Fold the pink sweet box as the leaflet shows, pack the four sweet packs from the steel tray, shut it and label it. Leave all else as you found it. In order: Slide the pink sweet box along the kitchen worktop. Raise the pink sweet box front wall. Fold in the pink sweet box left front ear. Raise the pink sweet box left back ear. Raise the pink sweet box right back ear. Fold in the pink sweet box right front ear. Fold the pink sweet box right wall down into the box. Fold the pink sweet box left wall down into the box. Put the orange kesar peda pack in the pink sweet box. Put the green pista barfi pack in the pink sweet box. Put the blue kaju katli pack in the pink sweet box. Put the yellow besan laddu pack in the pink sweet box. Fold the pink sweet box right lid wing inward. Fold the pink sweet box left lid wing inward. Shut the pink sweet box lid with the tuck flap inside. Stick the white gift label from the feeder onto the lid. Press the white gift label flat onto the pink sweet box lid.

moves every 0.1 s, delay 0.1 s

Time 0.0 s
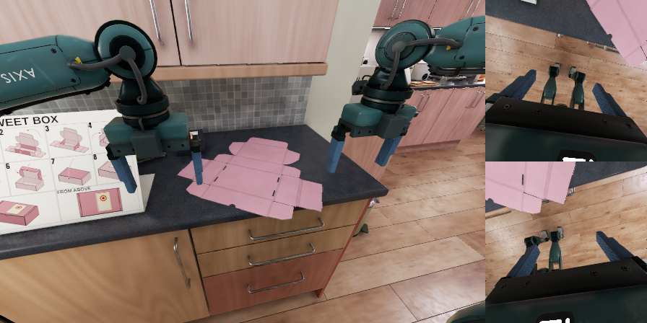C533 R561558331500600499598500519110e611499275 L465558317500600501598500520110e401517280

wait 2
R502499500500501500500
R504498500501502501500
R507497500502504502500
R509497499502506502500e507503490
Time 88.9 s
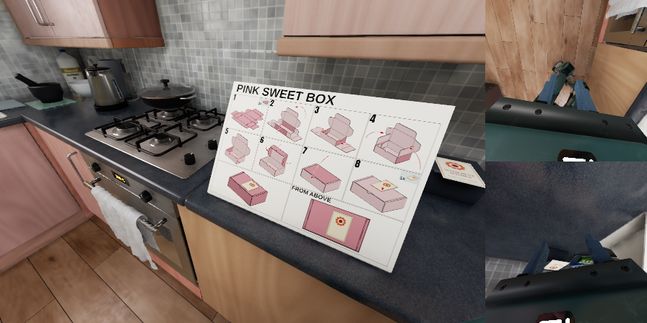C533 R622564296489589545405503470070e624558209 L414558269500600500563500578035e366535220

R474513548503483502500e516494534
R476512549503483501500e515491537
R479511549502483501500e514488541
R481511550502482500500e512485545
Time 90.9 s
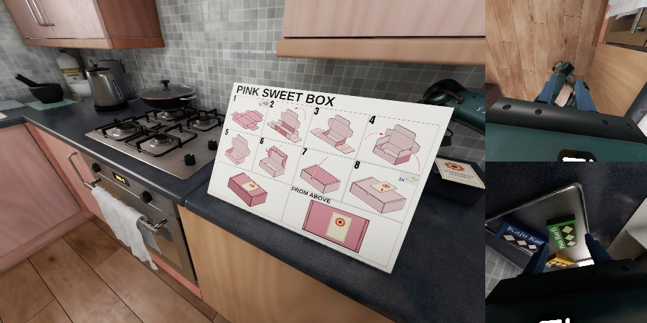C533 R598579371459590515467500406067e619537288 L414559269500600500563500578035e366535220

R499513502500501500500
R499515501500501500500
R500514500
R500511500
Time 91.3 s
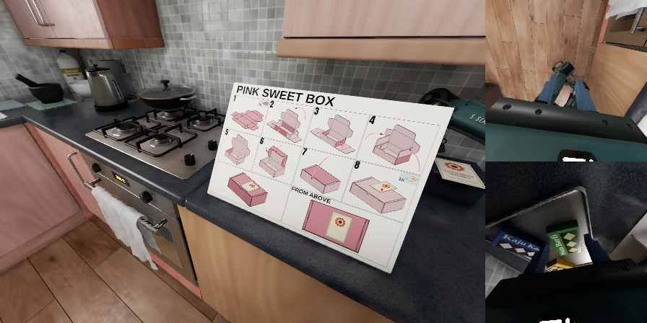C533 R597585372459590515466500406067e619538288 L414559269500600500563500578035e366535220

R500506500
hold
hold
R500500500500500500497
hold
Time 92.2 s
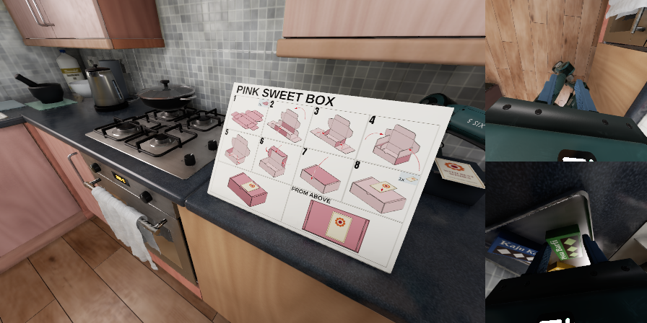C533 R597586372459590515466500406058e619539288 L414559269500600500563500578035e366535220

R500500500500500500497
R500500500500500500497
R500500500500500500497
R500500500500500500497
hold
R500500500500500500497
hold
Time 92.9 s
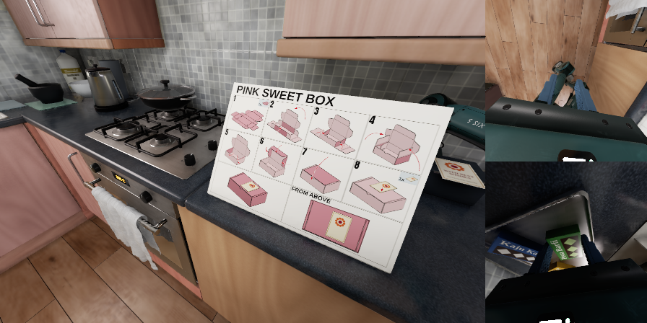C533 R597586372459590515466500406055e619539288 L414559269500600500563500578035e366535220

hold
R500492500
R500483500
R500478498500502500500
R500480493500504500500
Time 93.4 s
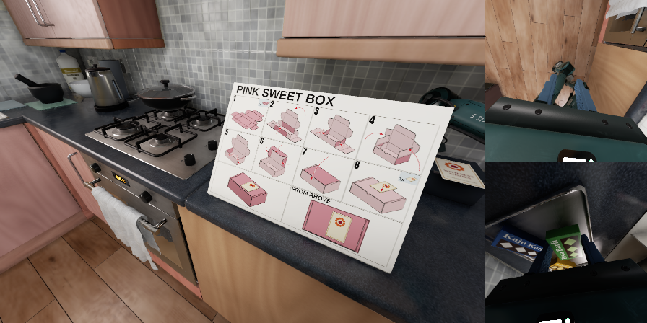C533 R597579371460590516464500407055e619537288 L414559269500600500563500578035e366535220

R501488485502508501500
R502496478502512501500
R502500472503516501500
R501499468503518501500
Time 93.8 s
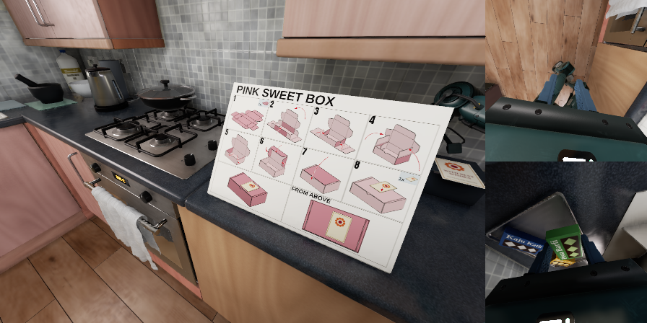C533 R598578361463589527447503416055e626539275 L414559269500600500563500578035e366535220

R502497465502519501500
R503494466501519502500
R503491466501519502500e508513461
R503488464500519501500e505514464
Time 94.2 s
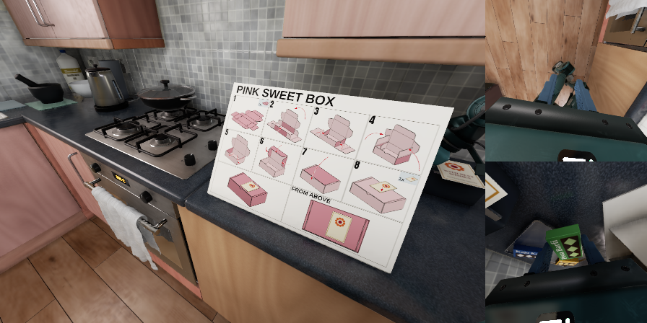C533 R599575349470588537427504431055e632543256 L414558269500600500563500578035e366535220

R504484463499518501500e503514469
R505480463498518501500
R506477464497518500500
R505475466497517500500
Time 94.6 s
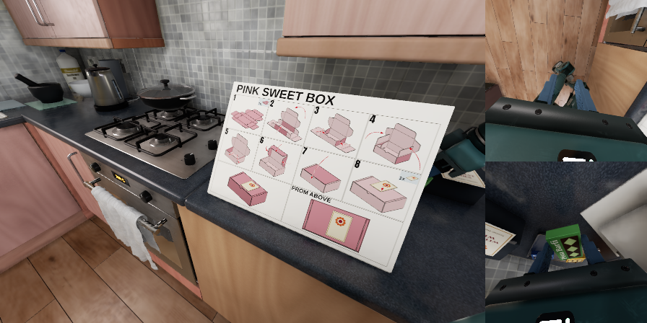C533 R601566333480588543412503454055e633548244 L414558269500600500563500578035e366535220

R504479474497513500500
R503486482497509500500
R502493492
hold
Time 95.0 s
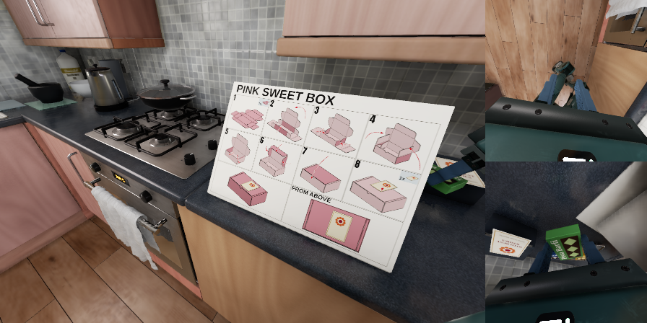C533 R602560325487589543406502467055e633549241 L414558269500600500563500578035e366535220

R500500500500500500500
hold
hold
B500500499
B500500493
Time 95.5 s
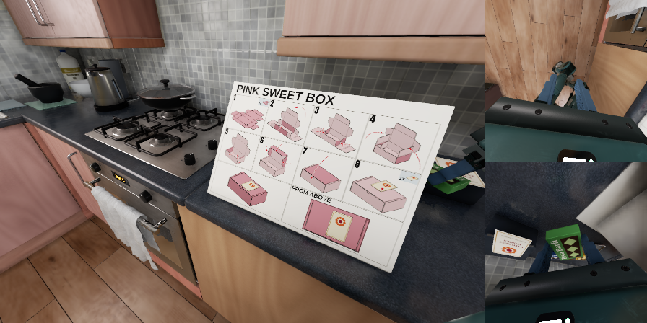C533 R602560325487589543406502467055e633549241 L414558269500600500563500578035e366535220

B499500482
B499500468
B498500454
B498500443
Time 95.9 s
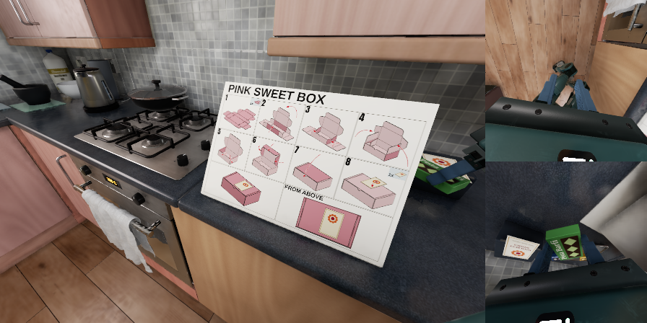C533 R602560325487590543406502467055e633549241 L414558269500600500563500578035e366535220

B498500434
B498500429
B497500424
B497500423
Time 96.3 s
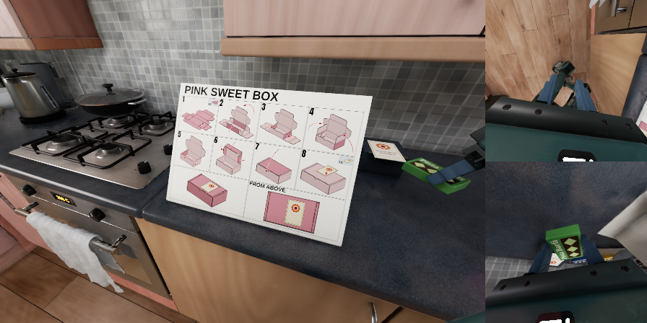C533 R602560325487589543406502467055e633549241 L414558269500600500563500578035e366535220

B497500424
B498500429
B498500434
B498500442
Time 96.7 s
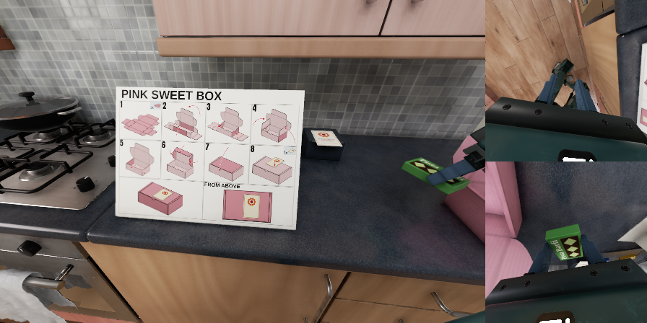C533 R602560325487589543406502467055e633549241 L414558269500600500563500578035e366535220

B498500453
B499500466
B500500479
B500500492
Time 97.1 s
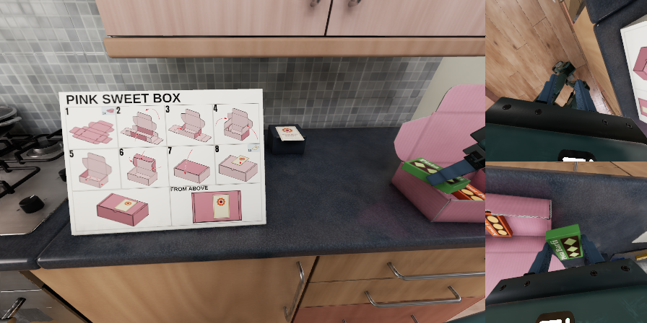C533 R602560325487589543406502467055e633549240 L414558269500600500563500578035e366535221

hold
hold
hold
hold
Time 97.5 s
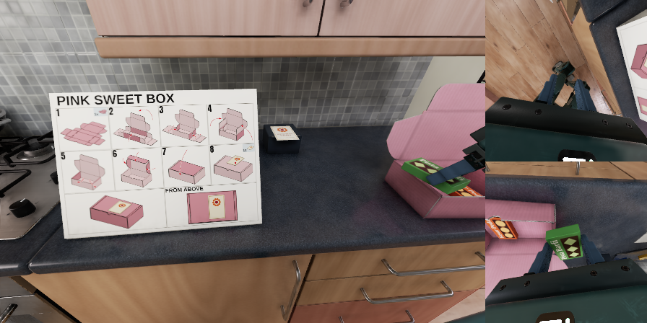C533 R602560325487589543406502467055e633549241 L414558269500600500563500578035e366535220

R506501504500502500500
R514502509499505500500
R526504515497510500500
R535506517497515501500
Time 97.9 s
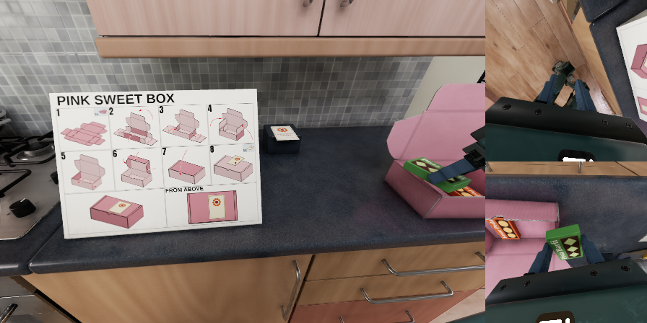C533 R608561328490590542403501474055e633548243 L414558269500600500563500578035e366535220

R539507516497517501500
R537507514496516500500
R528506510497512500500
R518504506498508500500
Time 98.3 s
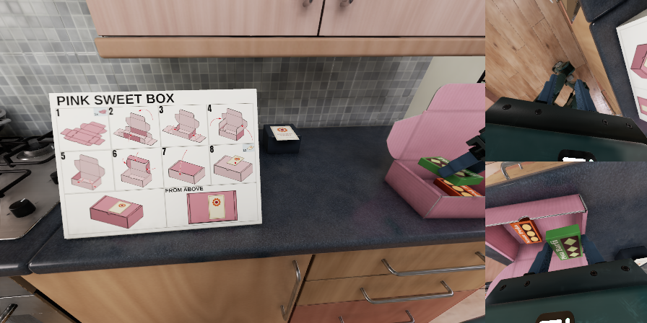C533 R622564334497592539400500494055e633546246 L414558269500600500563500578035e366535220

R509502503
hold
hold
hold
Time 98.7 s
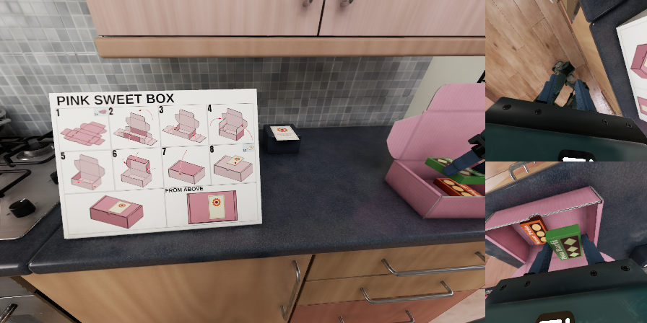C533 R625564335499593538400500499055e633546247 L414558269500600500563500578035e366535220

R500500499500501500500
R500501500
R500508502
R500517504
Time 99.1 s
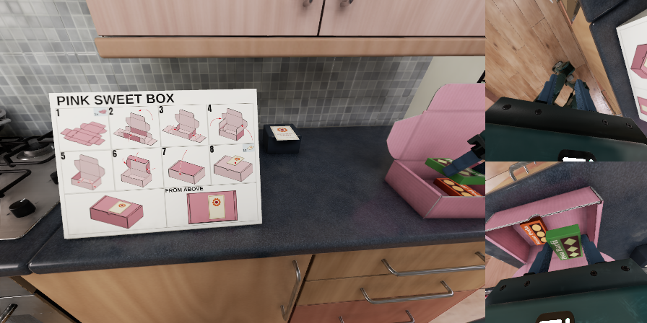C533 R625567336500593538400500500055e633546246 L414558269500600500563500578035e366535220

R500531507e499504498
R500541510
R499538509
R500528504
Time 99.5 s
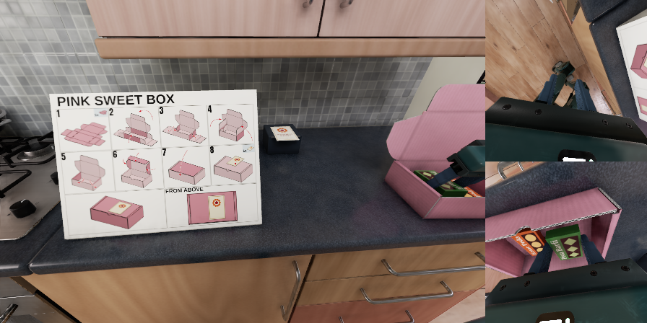C533 R625582339500593537400500500055e633547245 L414558269500600500563500578035e366535220

R500518502
R500514501500499500510
hold
R500503499
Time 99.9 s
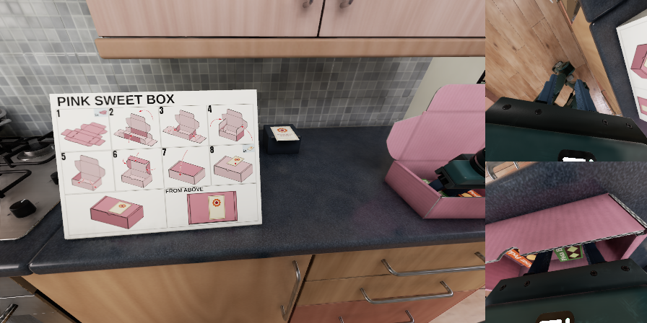C533 R625587339499593537400500499064e633547244 L414558269500600500563500578035e366535220

hold
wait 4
R499500501
R498500501
hold
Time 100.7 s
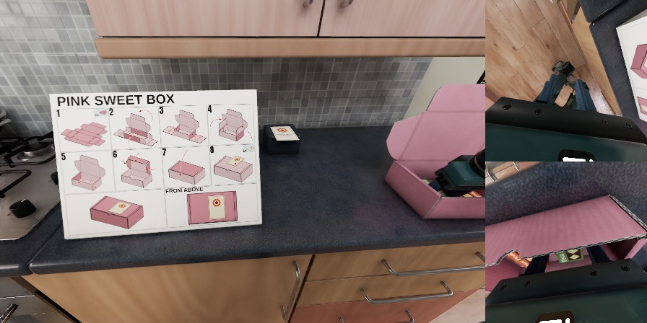C533 R625587339499593537400500499065e633547245 L414558269500600500563500578035e366535220

hold
hold
R500492500
R500482499
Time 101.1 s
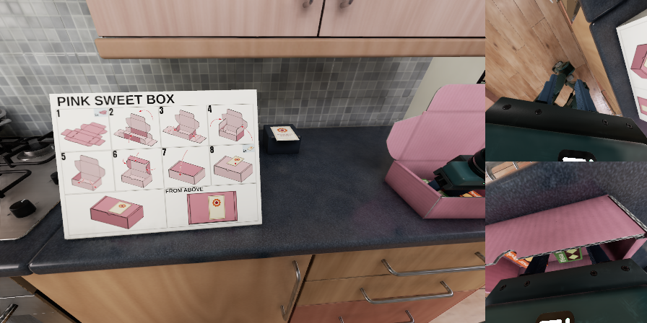C533 R625586339499593537400500499065e633547245 L414558269500600500563500578035e366535220

R500469496
R501461491
R501458486e500502501
R499462483500500500540e500504500
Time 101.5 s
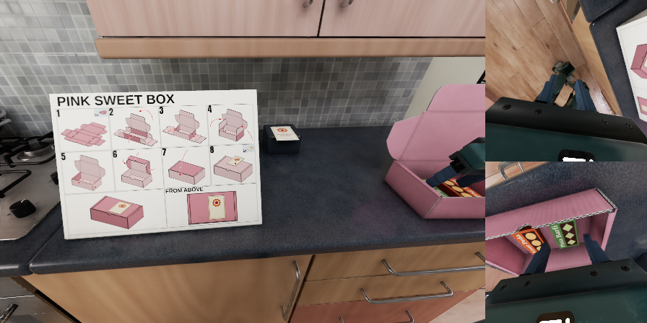C533 R625568335499593538400500499065e633546245 L414558269500600500563500578035e366535220

R497471483500500500540
R493480486500500500540
R481488495
R469494504500499500500
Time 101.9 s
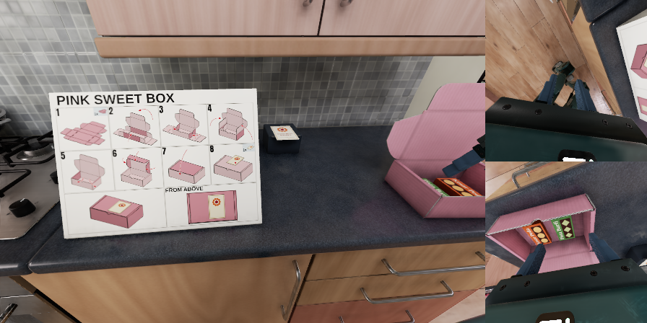C533 R621561331499592538400500499093e633547245 L414558269500600500563500578035e366535220

R458496511501498499500
R451497513503497499500
R449497514505497499500
R452497513505497500500
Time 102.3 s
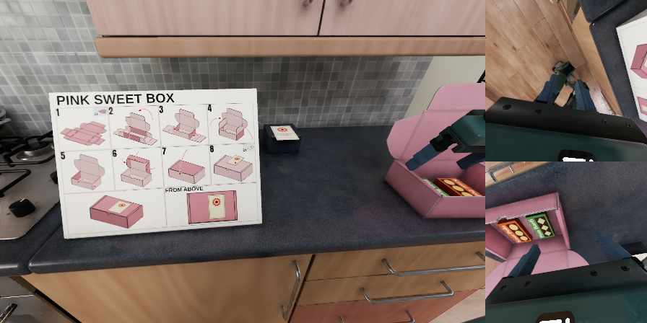C533 R602559336500591542400502496106e633543253 L414558269500600500563500578035e366535220

R463498510504497500500
R477499507503498500500
R489499503502499500500
hold
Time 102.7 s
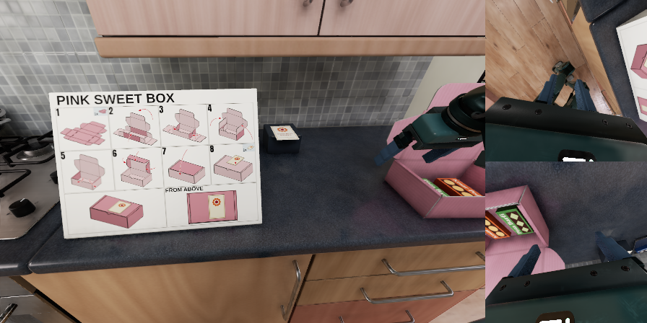C533 R590558339499589546400502493106e632541259 L414558269500600500563500578035e366535220

R500500500
hold
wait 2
R500500500 B500500504
B501500516
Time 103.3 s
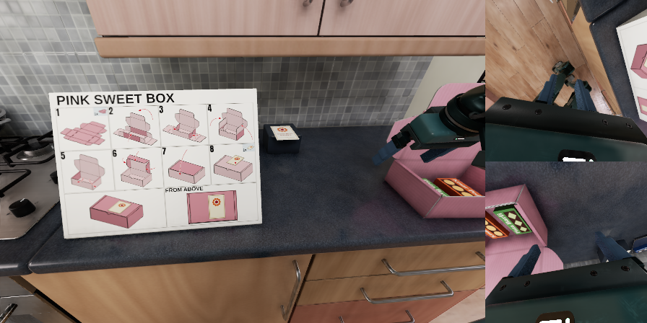C533 R590558339499589546400502493106e632541259 L414558269500600500563500578035e366535220

B502501532
B502501548
B502501559
B503502567
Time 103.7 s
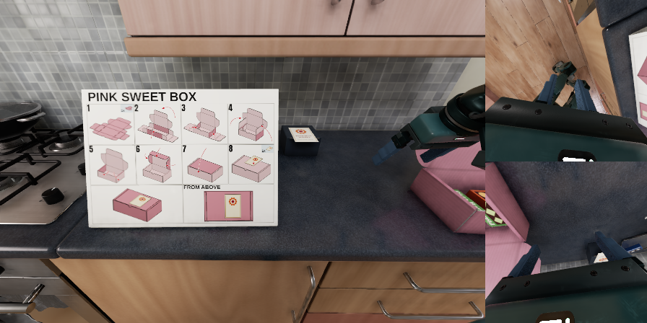C533 R590558339498589546400502493106e632541259 L414558269500600500563500578035e366535220

B503502570
B503502569
B503501562
B503501551
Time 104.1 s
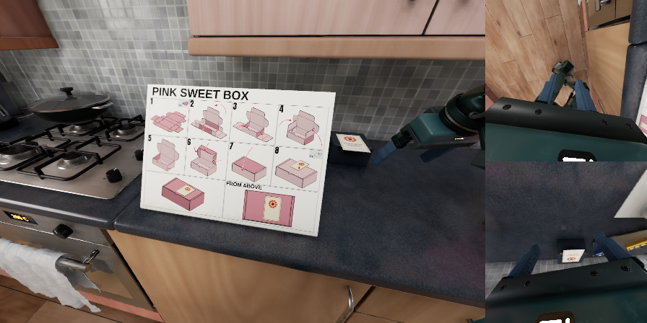C533 R590558339499589546400502493106e633541256 L414558269500600500563499578035e366535223

B502501537
B501500520
hold
hold
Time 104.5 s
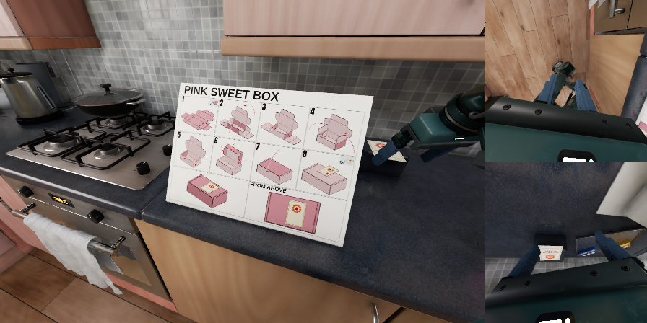C533 R590558339499589546400502493106e632541259 L414558269500600500563499578035e366535220

hold
hold
hold
hold
R497501508502499500500
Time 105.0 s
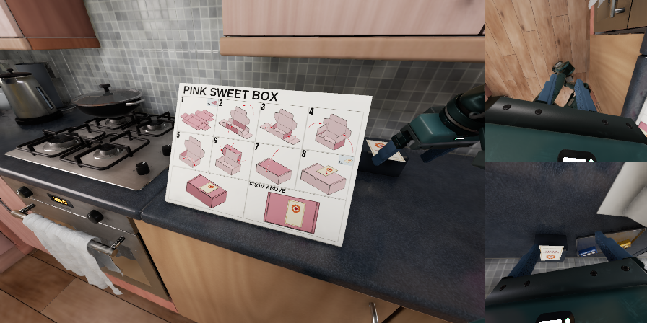C533 R590558339499589546400502493106e632541259 L414558269500600500563500578035e366535220

R494503518504498499500
R489507533507496498500
R485508545510495498500
R483510552510494498500
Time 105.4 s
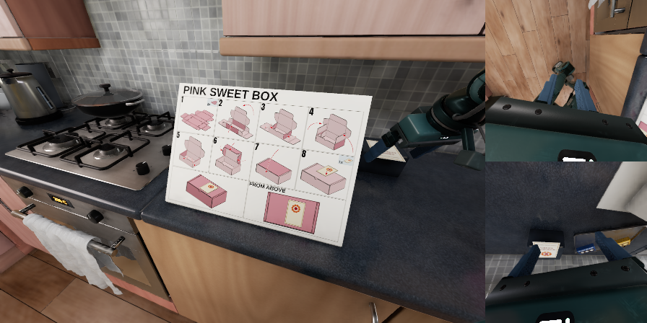C533 R586561351498584554401505488106e630540265 L414558269500600500563500578035e366535220

R482510553509494499500
R482511553507494499500
R482511552505494499500
R482512551503494500500e479496537
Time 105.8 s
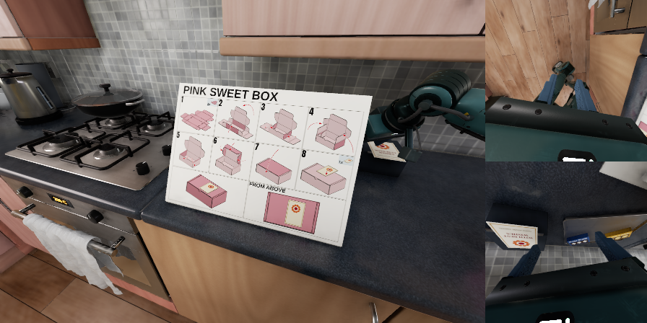C533 R578566374494579561402508480106e624539280 L414558269500600500563500578035e366535220

R483513551501493501500
R484513551498493501500
R484515550496493501500
R484515548494494502500
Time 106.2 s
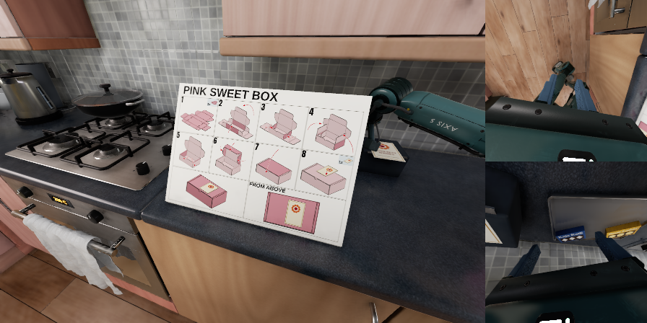C533 R571572395487580558405506470106e612539296 L414558269500600500563500578035e366535220

R486515545493494502500
R489512536494495502500
R492508524496497502500
R496503512498498501500
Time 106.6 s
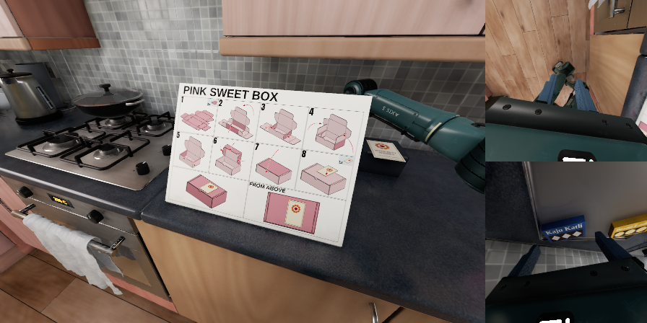C534 R567577409481584550407501463106e595540310 L414558269500600500563500578035e366535220

hold
hold
hold
hold
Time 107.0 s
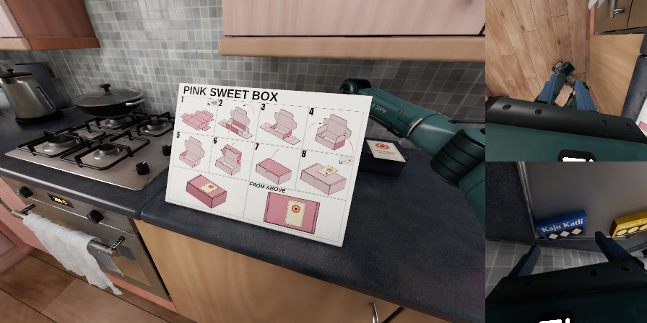C533 R566577411480585549408500462106e593540311 L414558269500600500563500578035e366535220

hold
R501500499
hold
hold
hold
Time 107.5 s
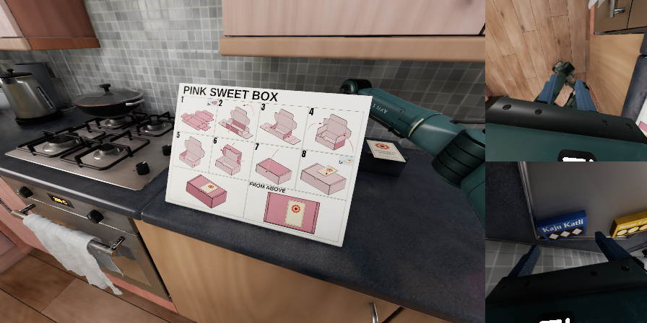C533 R566577411480585549408500462106e593540311 L414558269500600500563500578035e366535220

R500505501
R500510501500501500500
R499514501
R500515501
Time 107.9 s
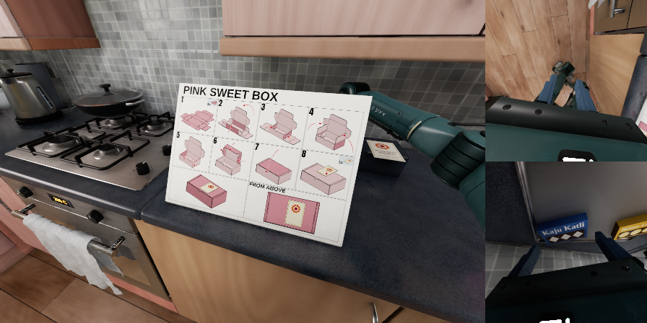C533 R566581411480585549407500463106e593541311 L414558269500600500563500578035e366535220

R500513501
R500511500
hold
hold
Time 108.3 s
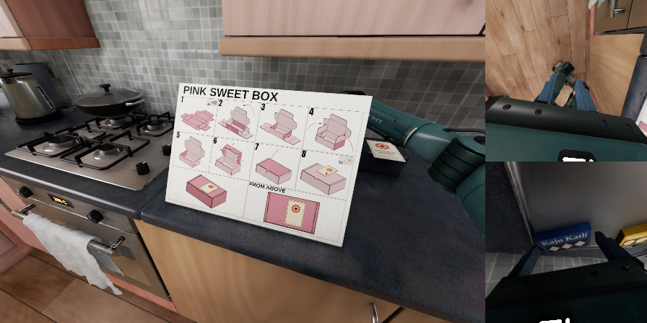C533 R566585411480585549407500463106e594543311 L414558269500600500563500578035e366535220

R500501500
R500501500500500500497
hold
R500501500500500500497
R500501500500500501497
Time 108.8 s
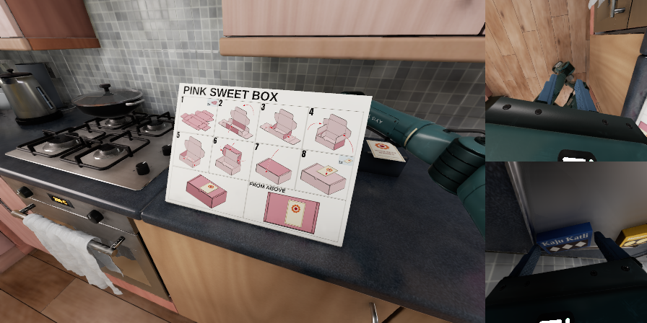C533 R566585411481585550407501463103e594543311 L414558269500600500563500578035e366535220

hold
R500501500499500500497
hold
R499501500500500500497
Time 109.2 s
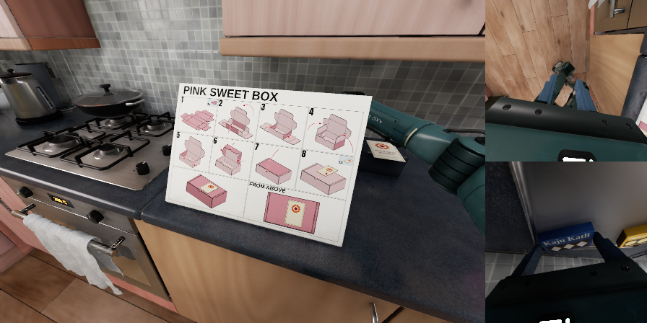C533 R566585411481585549407501463098e593543311 L414558269500600500563500578035e366535220

hold
R500500500500500501497
hold
R500501500499500501497
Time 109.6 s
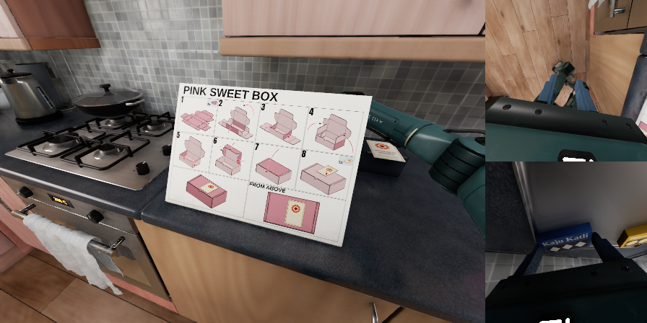C533 R566585411480585549407500463090e594543311 L414558269500600500563500578035e366535220

hold
R500501500500500500497
hold
hold
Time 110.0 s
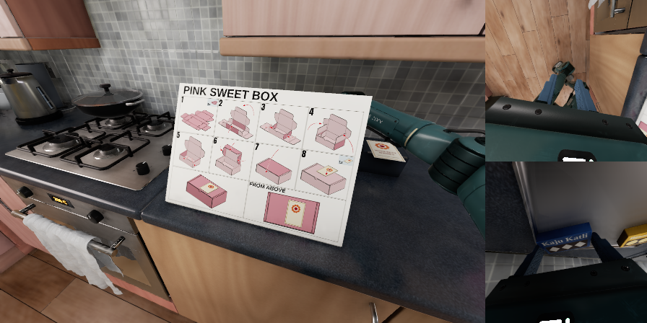C533 R566585411480585550407500463090e594543311 L414558269500600500563500578035e366535220

R500501500500500500497
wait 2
R500492500
R500484500
R501476496
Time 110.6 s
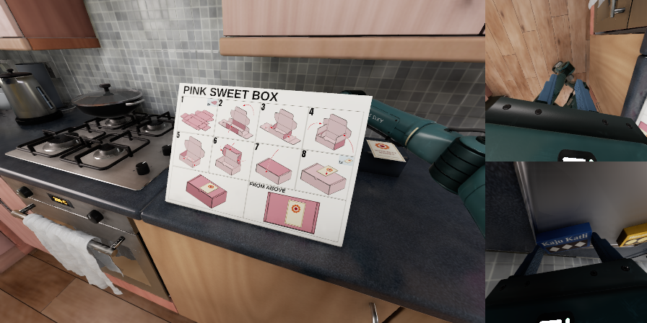C533 R566582411480585549407500463090e594542310 L414558269500600500563500578035e366535220

R502476490501501500500
R505479477503503501500
R506485464505505501500
R509487454506506501500e546496461
